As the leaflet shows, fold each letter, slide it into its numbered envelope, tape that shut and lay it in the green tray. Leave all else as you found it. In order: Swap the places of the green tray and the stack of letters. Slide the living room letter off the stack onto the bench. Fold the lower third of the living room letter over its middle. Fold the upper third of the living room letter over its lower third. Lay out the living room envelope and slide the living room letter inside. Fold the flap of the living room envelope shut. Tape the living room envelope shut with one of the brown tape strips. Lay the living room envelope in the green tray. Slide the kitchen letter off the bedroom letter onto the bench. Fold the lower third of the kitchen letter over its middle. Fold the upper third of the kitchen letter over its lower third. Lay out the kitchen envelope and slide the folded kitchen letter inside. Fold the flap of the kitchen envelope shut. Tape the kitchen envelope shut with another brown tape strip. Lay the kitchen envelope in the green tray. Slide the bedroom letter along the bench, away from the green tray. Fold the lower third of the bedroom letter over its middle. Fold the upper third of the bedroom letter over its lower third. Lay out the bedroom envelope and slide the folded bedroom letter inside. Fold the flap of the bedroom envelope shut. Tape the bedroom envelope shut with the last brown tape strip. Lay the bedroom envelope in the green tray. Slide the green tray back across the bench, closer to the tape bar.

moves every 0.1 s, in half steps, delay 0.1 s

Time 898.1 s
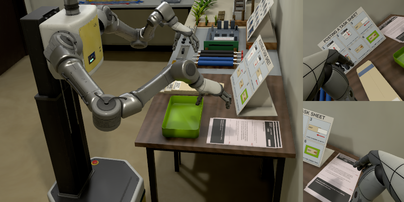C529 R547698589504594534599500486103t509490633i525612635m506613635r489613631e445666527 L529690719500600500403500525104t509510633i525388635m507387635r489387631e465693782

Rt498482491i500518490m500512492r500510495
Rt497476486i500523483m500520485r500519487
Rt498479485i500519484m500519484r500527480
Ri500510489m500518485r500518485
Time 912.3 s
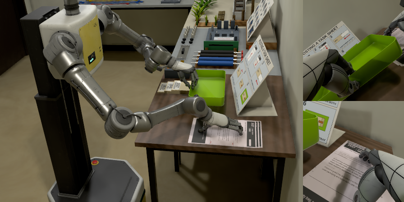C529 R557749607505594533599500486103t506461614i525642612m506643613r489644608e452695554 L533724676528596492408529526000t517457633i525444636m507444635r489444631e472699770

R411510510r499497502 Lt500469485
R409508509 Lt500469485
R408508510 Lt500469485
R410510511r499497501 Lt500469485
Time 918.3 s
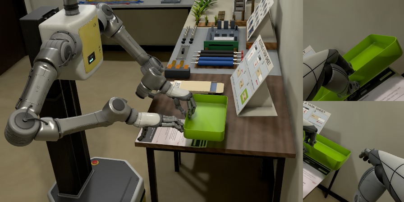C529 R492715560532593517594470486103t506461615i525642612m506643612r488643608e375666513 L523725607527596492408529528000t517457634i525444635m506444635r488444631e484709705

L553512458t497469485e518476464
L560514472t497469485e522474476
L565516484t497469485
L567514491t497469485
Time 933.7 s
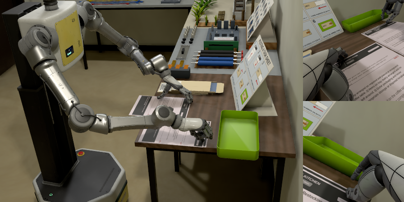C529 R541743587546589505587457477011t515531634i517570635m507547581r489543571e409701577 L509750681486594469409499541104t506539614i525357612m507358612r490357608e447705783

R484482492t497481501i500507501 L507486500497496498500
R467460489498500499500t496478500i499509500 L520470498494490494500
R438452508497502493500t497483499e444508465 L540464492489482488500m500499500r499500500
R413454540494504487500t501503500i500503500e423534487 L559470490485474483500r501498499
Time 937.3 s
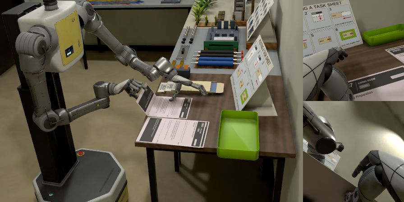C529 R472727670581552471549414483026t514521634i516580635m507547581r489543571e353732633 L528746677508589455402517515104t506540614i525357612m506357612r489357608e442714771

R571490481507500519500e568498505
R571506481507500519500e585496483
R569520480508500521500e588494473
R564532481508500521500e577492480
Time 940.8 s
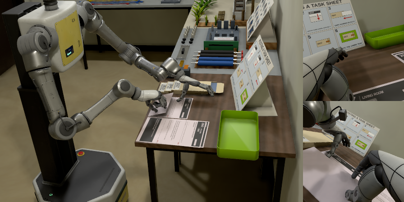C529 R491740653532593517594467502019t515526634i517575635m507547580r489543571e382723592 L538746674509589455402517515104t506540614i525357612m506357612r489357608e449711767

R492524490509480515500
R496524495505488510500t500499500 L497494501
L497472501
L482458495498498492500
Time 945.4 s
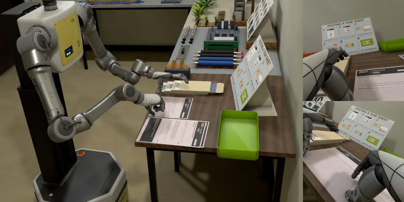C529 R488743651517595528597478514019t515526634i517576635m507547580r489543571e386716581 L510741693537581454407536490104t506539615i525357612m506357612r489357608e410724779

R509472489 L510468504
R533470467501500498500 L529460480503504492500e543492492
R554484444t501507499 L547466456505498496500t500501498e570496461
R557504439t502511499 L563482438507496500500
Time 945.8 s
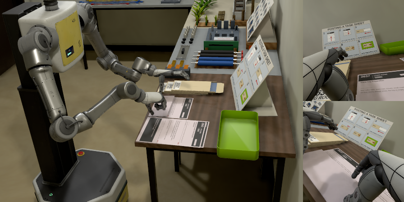C529 R491739648517595527597478514031t513514635i517576635m507547580r489543571e388713578 L513736693538581455408539492104t506538616i525357612m506357612r489357608e414723779

R543518454 L572494432506494502500
R523526475 L574498431505494503500
R505528492 L573498430505494503500e576488413
R497520501t500501500 L572498432505492503500e575480415
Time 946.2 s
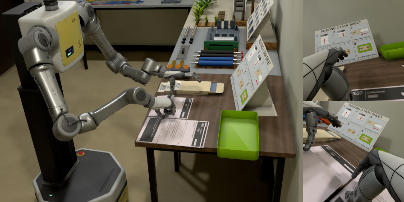C529 R501742638517595528597478514020t514525634i517576635m507547580r489543571e393709574 L528734679539583460408538490104t506538615i525357612m506357612r489357608e430723764

L574500431505492503500
L577502431507492504500
L573504433507494504500
Rt500497501 L558512447505494503500e549470430
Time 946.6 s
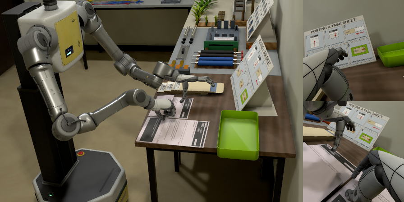C529 R500744638517595528597478514017t515528634i517576635m507547580r489543571e392709575 L543735665538586465408536487104t506538615i525357612m506357612r489357608e445718745

L541524462e538472455
Rt499496501 L522534481e519484477
L505536496501498498500e502498489
L485524505e489510502
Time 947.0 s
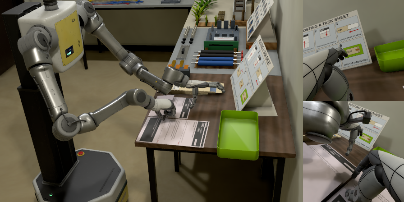C529 R500743638517595528597478514018t515527634i517576635m507547580r489543571e392709575 L553738657538587469407535485104t506538615i525357612m506357612r489357608e452713735

Rt499496501 L470508507
Rt499495501 L461506509t500502499
L460506510t500503498
L462504511
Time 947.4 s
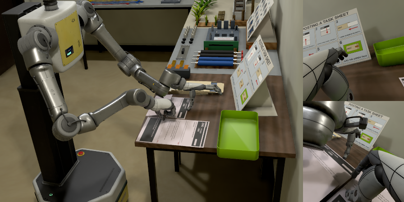C529 R500743638517595528597478514018t515527634i517576635m507547580r489543571e392709574 L548742657538587469408535485104t506538616i525357612m506357612r489357608e449715736

R499508502t499494501 L463504510
R499488502 L476504508t500502498
R492464505499504497500 Lt500502498
R469452516493514489500t500498501e475522517 L496504502
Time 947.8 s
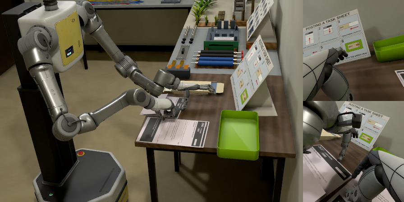C529 R500743638517595527597479514020t514524634i517576635m507547580r489543571e393709574 L542742659538587469407535485104t506539615i525357612m506357612r489357608e444719739

R441460529487526480500t501503500 Lt500502498
R420478539484536473500
R413492544483542470500 L496502502499500497500
R412500546480544471500e395570625
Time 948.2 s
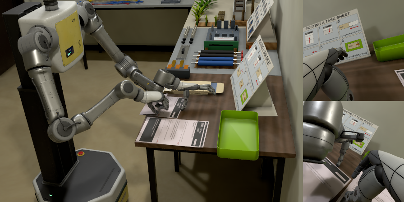C529 R491735642532593517595468500021t514524635i517576635m507547580r489543571e382719584 L541742659537587469407534485104t506539615i525357612m506357612r489357608e444719739

R412502546480544471500e398552623
R413504544479544470500e404536614
R414506545480542468500e413524603 Lt500503498
R424510549480534464500e434510574
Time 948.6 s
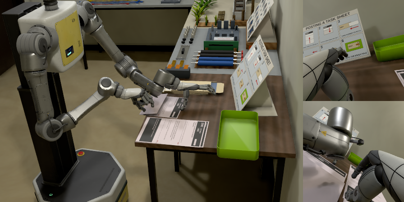C529 R474735650552585491582448478020t514525635i517576635m507547580r489543571e360731609 L541742659538587469407534485104t506539615i525357612m506357612r489357608e444718739

R437516550481526459500e459504545
R456524550480514457500e490500515
R471532550480504454500
R482536548481496452500
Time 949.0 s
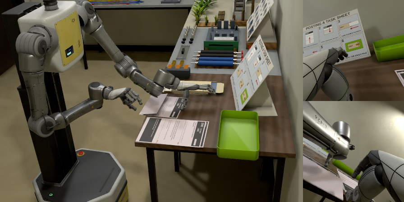C529 R462737659569565469559424473020t514525635i517576635m507547580r489543571e350732619 L541742659538587469407534485104t506539615i525357612m506357612r489357608e444718739

R486536548482492453500
R489536547481492455500
R490536546481492455500
R498534541481492455500
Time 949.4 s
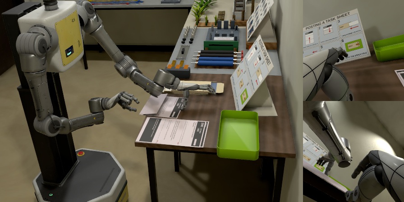C529 R459743668587534465531406486020t514525635i517576635m507547580r489543571e359732620 L541742659537587469407534485104t506539614i525357612m506357612r489357608e444718739

R507532538482494460500
R527520524490496475500
R540508509496498491500 Lt500502498
R531500500
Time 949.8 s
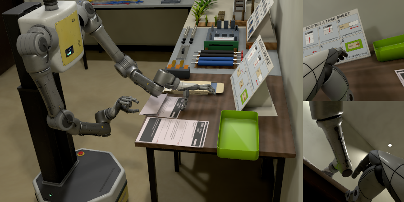C529 R461748676594504466504400498020t514525635i517576635m507547580r489543571e373731628 L541742659537587469407534485104t506539614i525357612m506357612r489357608e444718739

R510498499500500500500
hold
hold
R514498504498502499500t501503499
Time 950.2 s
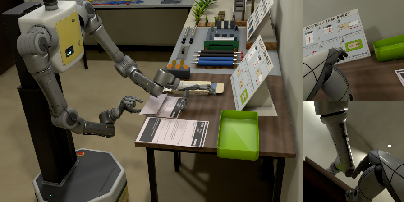C529 R465748676594503466503400499020t514525635i517576635m507547580r489543571e376731629 L541742659537587469407534485104t506539614i525357612m506357612r489357608e444718739

R529498507499506497500t501506500i500497501
R535496508498508496500e545490533
R533496507498508496500t501504500i500496500e547488530
R521498504499506497500t501505500i500494500e532492520
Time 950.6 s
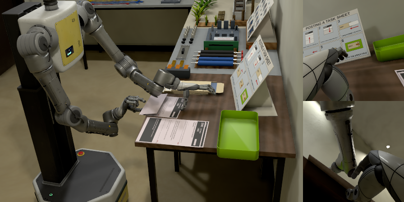C529 R470748676593501463501400500014t515530634i517574636m507547580r489543571e381730634 L541742659537587469407534485104t506540614i525357612m506357612r489357608e444718739

Ri500493500e512496508
Rt501504500i500494500
Rt501504500i501493500
R498498499t501504500i501493500
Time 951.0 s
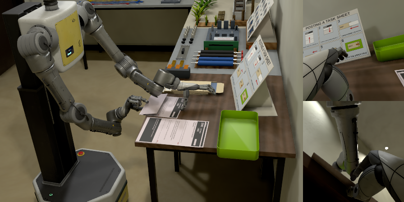C529 R473748677592500461500400500006t516535634i517567636m507547580r489543571e385729636 L541742659537587469407534485104t506540614i525357612m506357612r489357608e444719739

Rt501504500i501493500
Rt501504500i501493499
Rt501504500i501494499
Rt500501500i500497500
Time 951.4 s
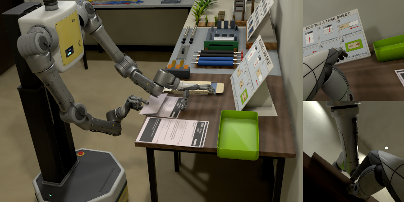C529 R473748677592500460500400500000t517539634i518559636m507547580r489543571e385729636 L541742659537587469407534485104t506540614i525357612m506357612r489357608e444719739

Rt501512495i502487495m500500499r500500499 L499502502
Rt502524489i504475488m500500496r500500497 L508494503499504497500
Rt504533483i507468481 L518484502499508497500
Rt504532484i506470482m500500497r500500497 L524476503501510498500
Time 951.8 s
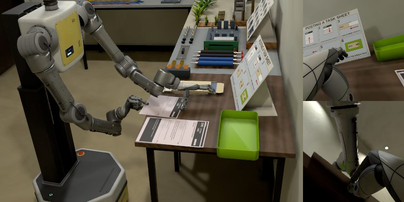C529 R473748677592500461500400500000t517542634i519555635m507547579r489544570e385729636 L542742659537587469407534486104t506540614i525357612m506357612r489357608e445718740

Rt504532484i506469482m500500497r500500497 L522474502501508498500t500501500e529480514
Rt504532484m500500497r500500497 L512482503t500501500
R497496501t503531484m500500497r500501497 Lt500500499
R498484499499500497500t503531484m500500497r500501497e511498490 Lt500501499
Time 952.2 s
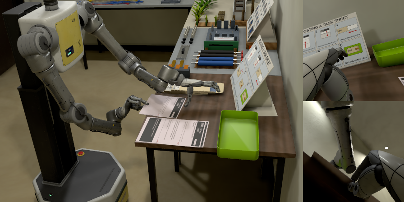C529 R473748677592500461500400500000t517543633i518554635m507547574r489544566e385728636 L546738659536587467407535491104t506539615i525357612m506357612r489357608e450715742

R498472499499500494500t503531484m500500497r500501497e519496481 L498498499
R498466499497500493500t503531485m500500497r500501497
R498466499495500492500t503531485m500500497 L496498500
R498464499495500492500t503531485m500501498r500501498 L477498507
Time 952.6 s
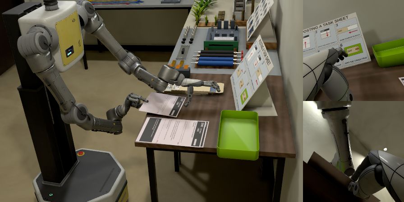C529 R473743677592497461497400501000t517543633i518555635m507547570r489545562e387728633 L547738659536587467407535491104t506539615i525357612m506357612r489357608e450715742

R498466499498500492500t503531485m500501498r500501499 L455498514
R497478501499500494500t503531485r500501499 L444498517
R497492501t503531485 L448498514
R498510499501500503500t503531485 L467500507
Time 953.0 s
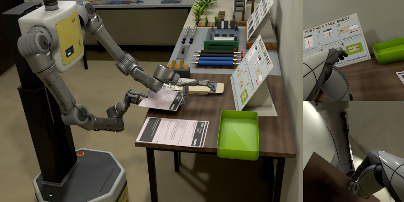C529 R473737677592492461493400503000t517543633i518555635m507548568r489546560e389728630 L541738662536587467407535490104t506539615i525357612m506357612r489357608e444718746

R505526496501500506500t503531485 L480498502t499507495
R508534495503502507500t503531485 L477482502t499511491
R509534494505502508500t503531485 L467466507t499515489e498500518
R509532494505500508500t503531485 L456458513t498518486
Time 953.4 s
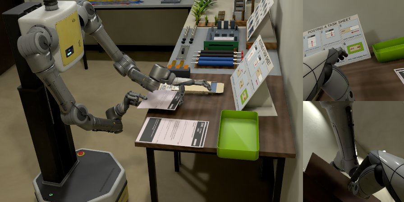C529 R472740678592494461494400503000t517543633i518555635m507548568r489546560e387728632 L536737663537587467407536490104t507528623i525357612m506357612r489357608e442720747

R511530493504500509500t504532484 L448460512t498522483
R514518492t504534484 L441470515t498526480
Rt505536483 L437480517t498522481
Rt504535483 L442486517500502500500e469510526
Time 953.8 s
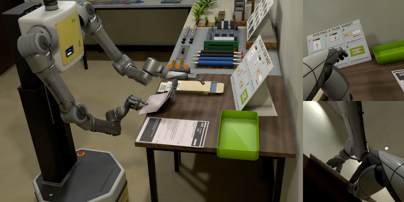C529 R473747677592499461500400500000t517539634i519551634m507548567r489546560e387728635 L526728666536587467407535490104t506540614i525357612m506357612r489357608e439721751

Rt504535483 L440498516e467512526
Rt504535483 L443510516e462514523
Rt504535483 L445522515e457514523
Rt504535483 L452530512
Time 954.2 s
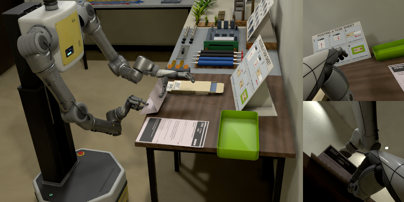C529 R473748677592500461500400500000t517539634i519551634m507548567r489546560e387728635 L514728670536587466407535491104t506540614i525357612m506357612r489357608e431724756

Rt504535484i506472483 L461534509
Rt504534484 L478522505
Rt504534484
Rt504534484
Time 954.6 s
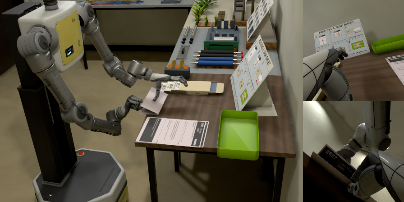C529 R473748677592500461500400500000t517540634i519551634m507548567r489546560e387728635 L507734672536587467407535491104t506540614i525357612m506357612r489357608e423726759

Rt504534484
Rt504534484 L497498501
Rt504534484 Lt499512488
Rt502518494i503485493
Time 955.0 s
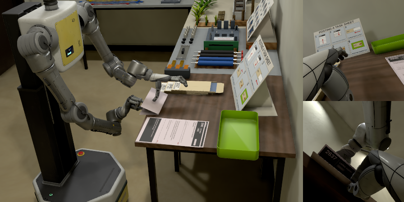C529 R473748677592500461500400500000t517540634i519551634m507548567r489546560e387728635 L507734672536587467407535491104t506540614i525357612m506357612r489357608e423726760

Rt500499500i500499500
Ri500501500
hold
Rt500500499i500500499 L498498499
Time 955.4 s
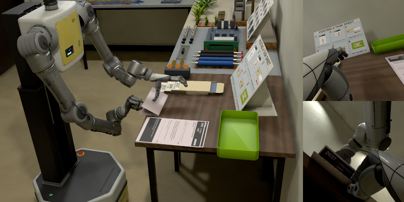C529 R473748677592500461500400500000t516538635i518553635m507548567r489546560e387728635 L506734672536587467407535491104t506540614i525357612m506357612r489357608e423726760

Ri500501500
Rt499496500i499505500m500500501r500500501 Lt499512489
Rt499492500i498513500m500500502r500498505
Rt498491500i498517500m500499508r501497507
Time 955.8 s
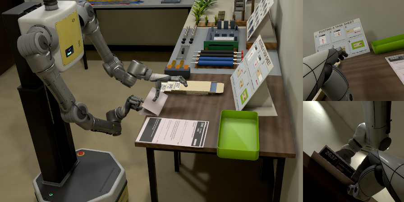C529 R473748677592500461500400500000t516537634i518554634m507548568r489546560e387728635 L507734672536587467407535491104t506540614i525357612m506357612r489357608e423726760

Rt499491500i499516501m500499505r500497507
Ri499510501m500499508r500499506
Rt500498500m500500506
hold
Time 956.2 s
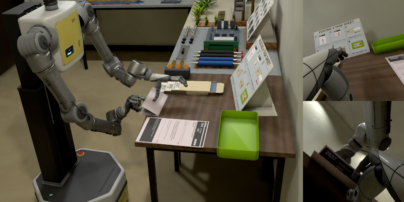C529 R473748677592500461500400500017t515527634i517572635m507547574r489543568e387728635 L506734672536587467407535491104t506540614i525357612m506357612r489357608e423726760

Rr500500501
R487498501 Lt499511489
R469498508
R452498508500498500500
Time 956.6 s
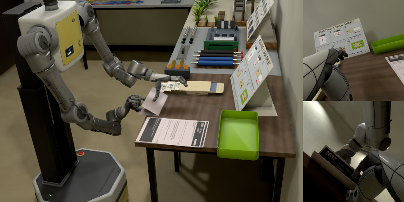C529 R473748677592500461500400500019t515526634i516575635m507547579r489543571e387728635 L507734672536587467407535491104t506540614i525357612m506357612r489357608e423726760

R444498502500494500500
R450500482501486498500 L496508500
R464500456499476497500 L493524500
R476500437498468499500 L491534499
